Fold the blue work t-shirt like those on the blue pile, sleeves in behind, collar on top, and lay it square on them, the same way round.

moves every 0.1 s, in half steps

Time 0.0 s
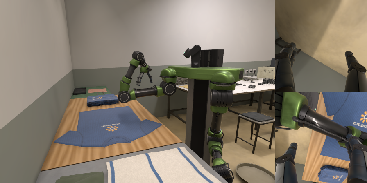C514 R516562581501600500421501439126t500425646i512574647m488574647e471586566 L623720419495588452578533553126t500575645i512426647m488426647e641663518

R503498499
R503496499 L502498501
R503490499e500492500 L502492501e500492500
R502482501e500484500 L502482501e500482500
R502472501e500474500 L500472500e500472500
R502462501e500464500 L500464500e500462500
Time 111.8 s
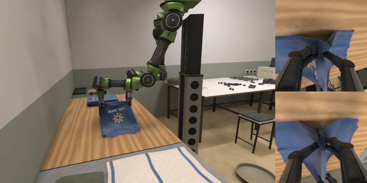C514 R479600564492597478535483408005t500490642i512511645m488513645e554551617 L429600548499597524489476597005t500511642i512490644m488489644e518544511

R502440504496498502500 L504440498507496505500
R502440504498496503500t500522487 L504440498507496505500
R502442504498496503500 L503442495505496506500
R501442506499496504500m500479491 L503440495505494506500
R499442504499496504500 L505442493504492505500
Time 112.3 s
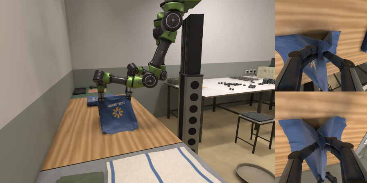C514 R479587565490597476538481409004t500490642i512511645m488513645e554551617 L429586547494596528487472595005t500511642i512490644m488489644e521545511

R498442506501494506500t500522488 L506442492504490508500
R498444506501492506500 L507444490504490508500
R497444508503490507500 L507444490503488509500
R499444509503488507500m500479490 L508444488502486508500
R497444508504486505500 L507446486502486508500
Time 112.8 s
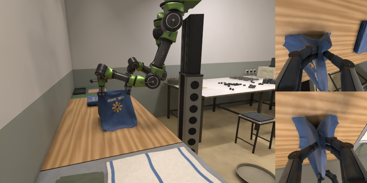C514 R478575566488596476544484412004t500490642i512511645m488513645e553551616 L430575545487595529481468593004t500511642i512490644m488489644e525546510

R496446509504486505500 L507446486502486508500
R494448508505486506500 L507448486501484506500
R495452511505486506500 L507450486499484504500
R493452510507484505500 L510452482499484504500
R493454510508482503500 L509454480498484503500
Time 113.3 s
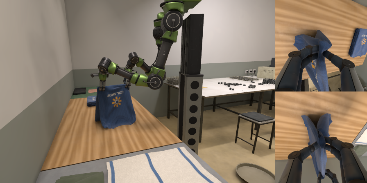C514 R477566567487597478552488416004t500490642i512511645m488513645e551551614 L431565542480594528473467591004t500511642i512490644m488489644e529547509

R490454508509480504500 L510454478499482502500
R487456508509478504500 L510456475497480501500
R485456507511476505500 L511456474497478501500
R484456506511474505500 L513458470496476499500
R482458505513474506500 L514458469496476499500
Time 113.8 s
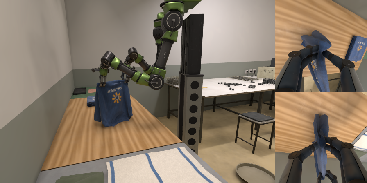C514 R474556569487598483566495425004t500491642i512511645m488513645e546550611 L433555537475594523460469586004t500511642i512489644m488489644e531548509

R481460504510474507500 L515460467496474499500
R479462503510474507500 L514462466496474499500
R477464501510474507500 L515462467496474499500
R476464500511474505500 L514464469495476497500i500518492
R477466499511474505500 L516466470495476497500
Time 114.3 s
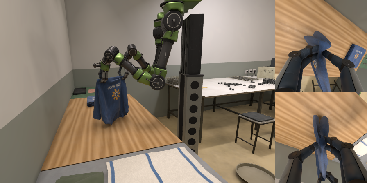C514 R469548570486598488579503438004t500491642i512511645m488513645e542549607 L435548529472595515445472578003t500510642i512489644m488490644e532548509

R477468499509476504500 L516468470495478497500
R478468497508476506500 L516468470497478498500
R476470496508476506500 L518468471498478496500
R476470493509476504500 L518470471498478496500
R475472490509476504500 L516470470497478493500
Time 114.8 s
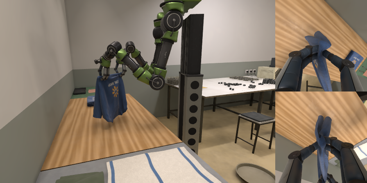C514 R463542569485599492588509454004t500491642i512511645m488513645e537547604 L438542523473596509432475569003t500510642i512489644m488489644e531548508

R475472490509478504500 L516472470497478493500
R474472489509478504500 L516472470498478492500
R473474486511478502500 L518474471498478492500
R473476486511478502500 L518476471500478493500
R474476485511480502500 L518478471500478493500
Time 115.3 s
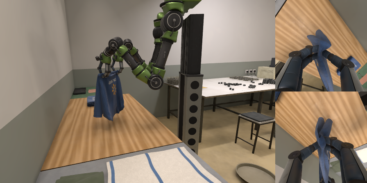C514 R458537566485599496594513467004t500491642i512511645m488513645e531545599 L441537517477597504422479559003t500510642i512489644m488489644e528547507

R476480486509480504500 L518480474502480494500t500478488
R479480485509482504500 L516480477502482494500
R482484488508484503500 L514484480502486494500
R483486489506488502500 L511486483502488494500m500519491
R487490491506490502500 L511490488501490496500
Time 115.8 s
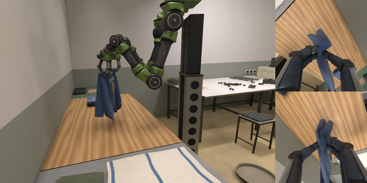C514 R452533563483599501597516481003t500491642i512511645m488513645e526543596 L444533511481598503414482548003t500509642i512489644m488489644e526547506

R490492493i500481491 L510492490501492496500
R495494494503494502500 L507494493499494497500
L506494495
hold
L503496499500498500500
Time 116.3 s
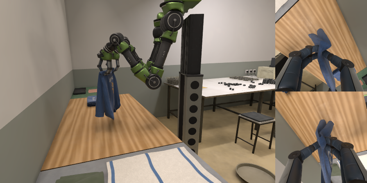C514 R451532562483598502597518485003t500491642i512511645m488513645e525542595 L445532509483599502412484545003t500509642i512489644m488489645e525546506

hold
hold
hold
hold
L503498502
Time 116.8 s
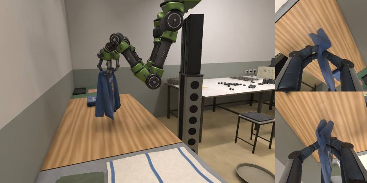C514 R451532562482598502597518486003t500491642i512511645m488513645e525542595 L445532509483599502412484544003t500509642i512489644m488489645e525546506

hold
R502498504
hold
hold
R503498502
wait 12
B500498501
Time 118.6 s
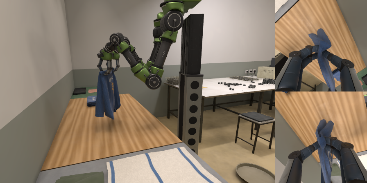C514 R451532562482598502597518485003t500491642i512511645m488513645e525542595 L445532509483599502412484544003t500509642i512489644m488489645e525546506

B499493502
B499487503
B498481504
B498476506
B497470508
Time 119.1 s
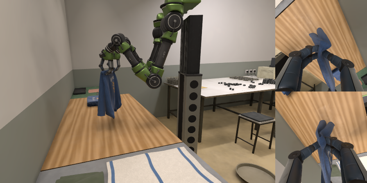C514 R452532568482598502598518487003t500491642i512511645m488513645e526542602 L447532516483599502411484543003t500509642i512489644m488489645e526546513

B497465509
B497460510
B497456512
B496451513
B495446514
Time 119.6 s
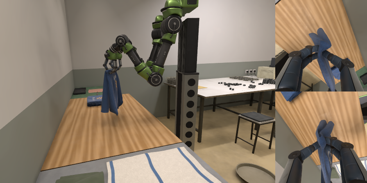C514 R453532583482598502598518491003t500491642i512511645m488513645e526542621 L450532531483599501410484539003t500509642i512489644m488489645e530546532

B495442515
B495438516
B495435516
B495432517
B495429518
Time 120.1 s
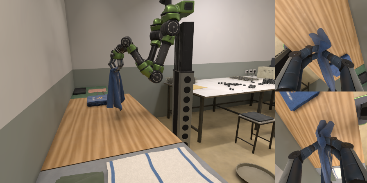C514 R455532612482598500598518497003t500491642i512511645m488513645e526542650 L456532559483599500407484534003t500509642i512489645m488489645e535546562

B495427519
B494425520
B494424520
B494422520
Li500519491 B494422520
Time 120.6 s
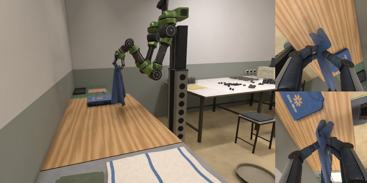C514 R455532642482598499598518504003t500491642i512511645m488513646e523542685 L460532590483599499405484527003t500509642i512489645m488489645e538546597

B494422520
B494422520
B495422520
B495423520
B494425520
